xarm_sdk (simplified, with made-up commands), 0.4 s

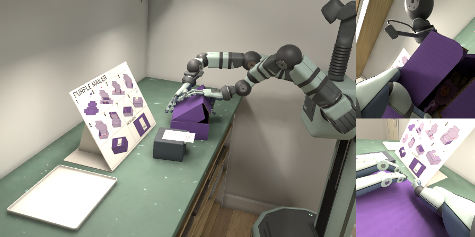R 644 -47 70, -36 46 -81, 92 32 -22, 30, tips 51 72 62, 14 105 95, 3 124 91, -15 122 82. L 588 -9 100, 50 0 -86, -86 -1 -50, 81, tips 14 32 88, 18 -111 90, 3 -111 90, -11 -111 88. Base. Camera 644 1462 699, 2 -91 -41, -100 -5 7
right.set_servo_cartesian([644.3, -46.9, 69.9, -164.5, -32.5, 100.5])
right.set_gripper_position(320)
right.move_thumb(51.1, 71.5, 62.4)
right.move_index(14.0, 105.2, 95.4)
right.move_middle(3.4, 123.8, 91.1)
right.move_ring(-14.8, 121.6, 82.1)
left.set_servo_cartesian([587.6, -9.1, 100.1, -149.8, -0.4, -89.6])
left.set_gripper_position(850)
left.move_thumb(14.0, 31.5, 87.9)
left.move_index(17.8, -110.6, 89.9)
left.move_middle(3.3, -110.8, 90.4)
left.move_ring(-10.6, -110.9, 87.7)
base.move(0.0, 0.0, 0.0)

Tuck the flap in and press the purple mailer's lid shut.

right.set_servo_cartesian([643.2, -45.9, 67.8, -164.3, -32.5, 101.1])
right.set_gripper_position(294)
right.move_thumb(50.4, 71.6, 62.2)
right.move_index(15.0, 102.3, 97.4)
right.move_middle(3.4, 122.9, 91.2)
right.move_ring(-14.6, 121.0, 82.5)
left.set_servo_cartesian([552.5, -9.6, 122.0, -151.9, 0.2, -89.1])
left.move_thumb(12.9, 31.6, 89.1)
left.move_index(17.8, -110.2, 89.7)
left.move_middle(3.2, -111.5, 90.9)
left.move_ring(-10.4, -111.1, 87.8)
base.move(0.2, -0.3, 0.0)
